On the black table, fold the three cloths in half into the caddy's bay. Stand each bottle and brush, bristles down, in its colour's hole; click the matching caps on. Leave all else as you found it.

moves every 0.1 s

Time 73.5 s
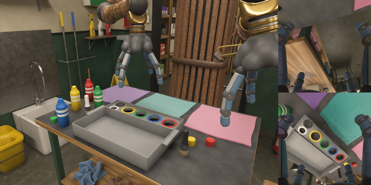C522 R500556448500600500583500444195t500390679i609500679m500609679r391500679e457491542 L580547352525595484510514598195t500610679i610500679m500390679r390500679e613507451

L482497510501512499500e511496492
L484500512502511499500e511496492
L485503515503511499500e511497493
L487504516503511499500e512497493
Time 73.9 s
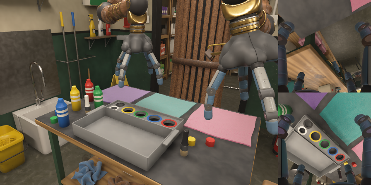C522 R500556448500600500583500444195t500390679i609500679m500609679r391500679e457491542 L573548357525595482528511595195t500610679i610500679m500390679r390500679e619506449

L490501513502510500500e514496492
L494495506500509501500e517494489
L498489497497508502500e520491487
L501484491495506503500e523489485
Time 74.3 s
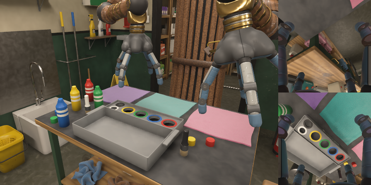C522 R500556448500600500583500444195t500390679i609500679m500609679r391500679e457491542 L570545357521595476540513591195t500610679i610500679m500390679r390500679e627505446

L503483490495504504500e524489486
L505483492495504504500e525489487
L506486494495505504500e526489489
L508489497496505504500e527489490
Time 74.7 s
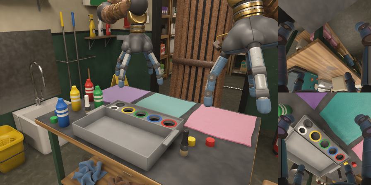C522 R500556448500600500583500444195t500390679i609500679m500609679r391500679e457491542 L572539353514594468545523586195t500610679i610500679m500390679r390500679e639501441

L509491501497504503500e527489491
L510494504498504502500e526489493
L511498506499504502500e527490494
L512501508500504502500e527490496
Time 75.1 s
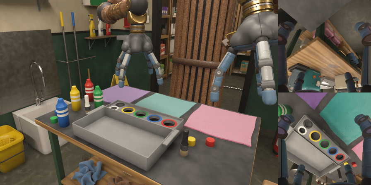C522 R500556448500600500583500444195t500390679i609500679m500609679r391500679e457491542 L577538355510593464550527582195t500610679i610500679m500390679r390500679e652497439

L513503511500504502500e527490497
L514504514501504501500e526490499
L515506516502503501500e525490500
L515509518503503501500e525490501
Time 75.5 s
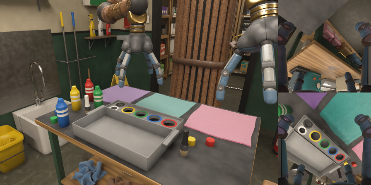C522 R500556448500600500583500444195t500390679i609500679m500609679r391500679e457491542 L583541361506593464554527580195t500610679i610500679m500390679r390500679e665493440

L516511520503503501500e525490502
L517512522504503500500e524491504
L517512523505502500500e522491504
L517512525505502501500e522492505
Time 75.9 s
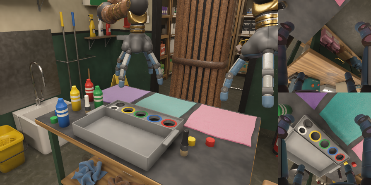C522 R500556448500600500583500444195t500390679i609500679m500609679r391500679e457491542 L590547370504595469557523579195t500610679i610500679m500390679r390500679e676490443

L517513525505501501500e522492506
L517513526505501500500e520492507
L517513527506501500500e519492507
L517513528506501500500e518493508
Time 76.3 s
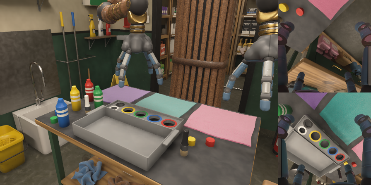C522 R500556448500600500583500444195t500390679i609500679m500609679r391500679e457491542 L598553382503597476558518580195t500610679i610500679m500390679r390500679e687486447

L517512528506501500500e517494508
L516511527506500501500e516494508
L514511527506500501500e515494508
L514511527506500500500e513494508
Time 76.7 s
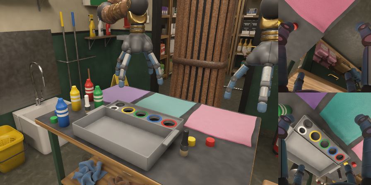C522 R500556448500600500583500444195t500390679i609500679m500609679r391500679e457491542 L604559394502599484558512580195t500610679i610500679m500390679r390500679e695484452

L513510527506500500500e512495508
L512508525505499500500e512495507
L511507524505499500500e511496507
L511507522505500500500e509496507
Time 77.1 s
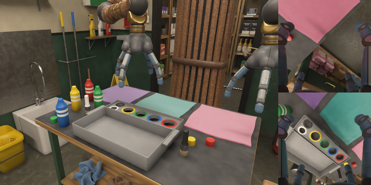C522 R500556448500600500583500444195t500390679i609500679m500609679r391500679e457491542 L610563404501600491557506582195t500610679i610500679m500390679r390500679e701482456

L509506521504500501500e508496506
L508505520504499501500e508496505
L508504518504499500500e506498505
L506503516503499500500e504498504
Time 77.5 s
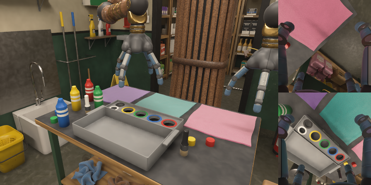C522 R500556448500600500583500444195t500390679i609500679m500609679r391500679e457491542 L613565412500600497557503582195t500610679i610500679m500390679r390500679e705480460

L505503514503500500500
L504502511502500500500
L503501508502500500500
L502500506
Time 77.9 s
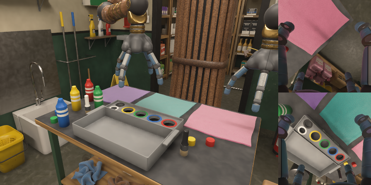C522 R500556448500600500583500444195t500390679i609500679m500609679r391500679e457491542 L615566417500600500556500583195t500610679i610500679m500390679r390500679e707480462

L501500504
hold
L500499502
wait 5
L500498502
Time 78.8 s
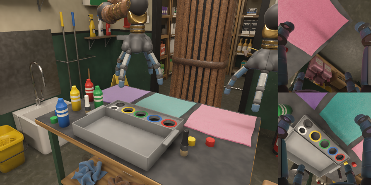C522 R500556448500600500583500444195t500390679i609500679m500609679r391500679e457491542 L615567417500600500556500583195t500610679i610500679m500390679r390500679e707479463

hold
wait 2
Lt500495503i497500501m500503501r503500501
Lt500463511i482499507m500518507r518499507
Lt500424510i454497512m499546512r546498512
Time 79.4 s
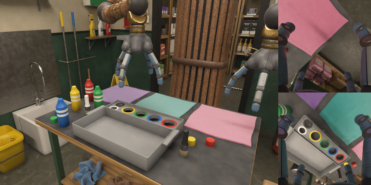C522 R500556448500600500583500444195t500390679i609500679m500609679r391500679e457491542 L615566417500600500556500583185t500599684i605500681m500395681r395500681e708479463

Lt500396493i430495509m499570509r570497509
Lt500402472i435496502m499565502r565497502
Lt500440473i461498499m500538499r538498499
Lt500475484i485499499
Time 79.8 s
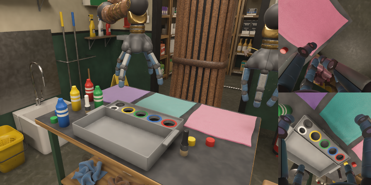C522 R500556448500600500583500444195t500390679i609500679m500609679r391500679e457491542 L615566417500600500556500583000t500481668i535495690m499465689r465496689e708479463

Lt500492494i501500500m500499500r499500500
Lt500502502i497501493m500504493r505501493
Lt500514510i495503474m501505473r509503474
Lt500520513i497504452m501501452r500503452
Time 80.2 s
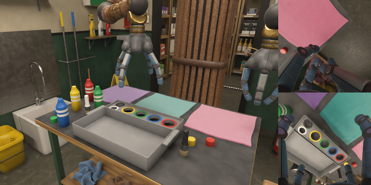C522 R500556448500600500583500444195t500390679i609500679m500609679r391500679e457491542 L615566417500600500556500583000t500479666i526496681m499472681r475498680e708479463

Lt500520512i507504452m501498451r494502452
Li510502473m501500463r487501470
Lt500508504m500494491
Li505500496m500496496r495501497
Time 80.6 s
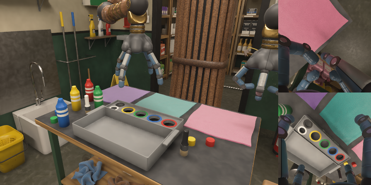C522 R500556448500600500583500444195t500390679i609500679m500609679r391500679e457491542 L615566417500600500556500583012t500499678i532500636m500467635r468500633e708479463

Lr498500499
Lt500510504m500505502
Lt500510504m500505502
Lt500511504m500505502
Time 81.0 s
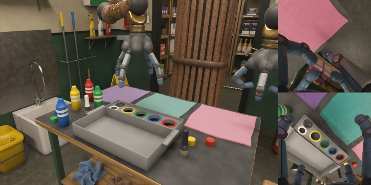C522 R500556448500600500583500444195t500390679i609500679m500609679r391500679e457491542 L615566417500600500556500583018t500507682i534500632m500469636r466500632e708479463

Lt500511503m500505502
Lt500511503m500505502
Lt500511503m500505501
Lt500511502m500505501
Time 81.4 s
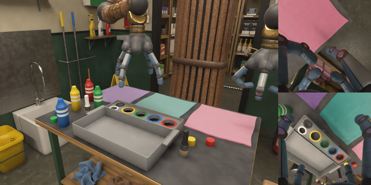C522 R500556448500600500583500444195t500390679i609500679m500609679r391500679e457491542 L615566417500600500556500583026t500521686i535500632m500475637r466500632e708479463

Lt500511502m500505501
Lt500511502m500505501
Lt500511501m500505501
Lt500511501m500504502
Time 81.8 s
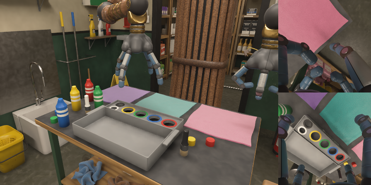C522 R500556448500600500583500444195t500390679i609500679m500609679r391500679e457491542 L615566417500600500556500583034t500535688i535500632m500481639r466500632e708479463

Lt500511501m500502503
Lt500511500m500501503
Lt500511500m500506501
Lt500511499m500499504
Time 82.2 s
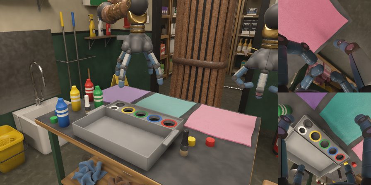C522 R500556448500600500583500444195t500390679i609500679m500609679r391500679e457491542 L615566417500600500556500583045t500549688i535500632m500484642r466500632e708479463

Lt500511499m500498505
Lt500509499m500496506
Lt500503499m500497505
Lt500499499m500498504
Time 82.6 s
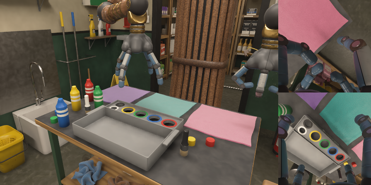C522 R500556448500600500583500444195t500390679i609500679m500609679r391500679e457491542 L615566417500600500556500583058t500559687i535500632m500481649r466500632e708479463

Lt500497499m500498504
Lt500497498m500498504
Lt500497498m500498504
Lt500496498m500498504
Lt500494498m500498504
Lt500494498m500498504
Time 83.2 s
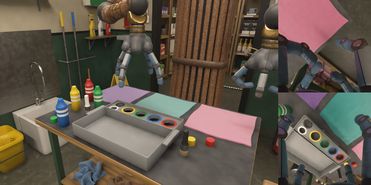C522 R500556448500600500583500444195t500390679i609500679m500609679r391500679e457491542 L615566417500600500556500583055t500553684i535500632m500478656r466500632e708479463

Lt500494498m500498504
Rt500505502i497500501m500497501r503500501 Lt500495498m500498504
Rt500537511i487501506m500487506r513501506 Lt500496498m500498504
Rt500576510i460503512m499460512r540502512 Lt500496497m500498504
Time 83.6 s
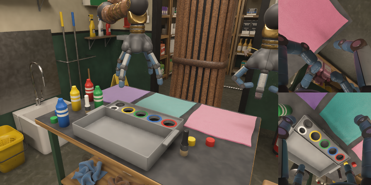C522 R500556448500600500583500444185t500401683i606500681m500606681r394500681e457491542 L615566417500600500556500583050t500546681i535500632m500475661r466500632e708479463

Rt500604493i435505510m499435510r565503510 Lt500496497m500497504
Rt500599471i437504505m499437505r563503505 Lt500496497m500497504
Rt500560473i460502500m500460500r540502500 Lt500496497m500497504
Rt500525485 Lm500497504
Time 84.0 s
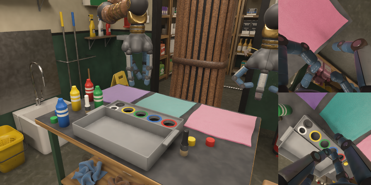C522 R500556448500600500583500444002t500519667i540505691m499540691r460504691e457491542 L615566417500600500556500583048t500540677i535500632m500472666r466500632e708479463

Rt500507495i498500499m500499499r501500499 Lm500497503
Rt500497502i495499493m500496493r504499493 Lm500497503
Rt500491506i493497474m501493474r507497474 Lt500500501m500497503
Rt500478514i494496452m501495453r507497452 Lm500497503
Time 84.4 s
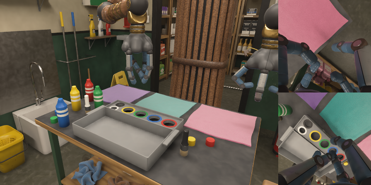C522 R500556448500600500583500444000t500521666i528504681m499529682r471503681e457491542 L615566417500600500556500583051t500539676i535500632m500468670r466500632e708479463

Rt500483511i505496452m501504451r496497452 Lm500497503
Rt500482512i510498470m500500463r490499470 Lm500497503
Rt500492504m500503484 Lm500496503
Ri505500496m500503496r495500496 Lm500496503
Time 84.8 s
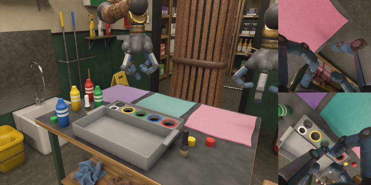C522 R500556448500600500583500444010t500503677i532500634m500532634r468500634e457491542 L615566417500600500556500583055t500539677i535500632m500464674r466500632e708479463

Ri502500498r498500498 Lm500496503
Rt500490504m500495502 Lm500497503
Rt500490504m500495502 Lm500497503
Rt500489504m500495502 Lm500497502
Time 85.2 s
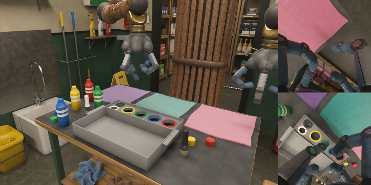C522 R500556448500600500583500444017t500493681i534500632m500530634r466500632e457491542 L615566417500600500556500583059t500539677i535500632m500460678r466500632e708479463

Rt500489503m500495502
Rt500489503m500495501
Rt500489503m500495501
Rt500489502m500495501
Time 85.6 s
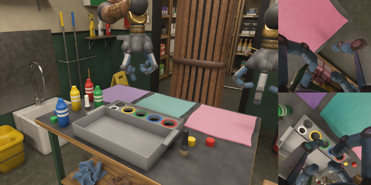C522 R500556448500600500583500444025t500480685i534500632m500524636r466500632e457491542 L615566417500600500556500583061t500539677i535500632m500458679r466500632e708479463

Rt500489502m500495501
Rt500489502m500495501
Rt500489501m500495501
Rt500489501m500496502
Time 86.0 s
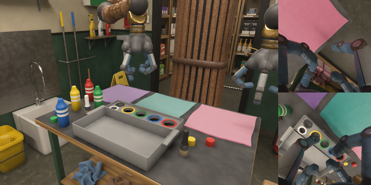C522 R500556448500600500583500444033t500466687i534500632m500519637r466500632e457491542 L615566417500600500556500583061t500539677i535500632m500458679r466500632e708479463

Rt500489500m500498503
Rt500489500m500500504
Rt500489500m500501504
Rt500489499m500501504
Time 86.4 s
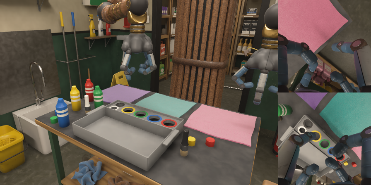C522 R500556448500600500583500444046t500452688i534500632m500517642r466500632e457491542 L615566417500600500556500583061t500539677i535500632m500458679r466500632e708479463

R500499502t500489499m500501504
Rt500494499m500501504
R500499502t500500498m500501504
Rt500503498m500501504
Rt500504498m500501504
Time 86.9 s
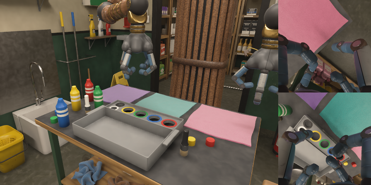C522 R500556448500600500583500444055t500445685i534500632m500519648r466500632e457491542 L615566417500600500556500583061t500539677i535500632m500458679r466500632e708479463

Rt500505498m500501504
R505500502500503500500t500506498m500502504
R511501502500507500500t500506498m500502504
R518502502500512500500t500505498m500502504
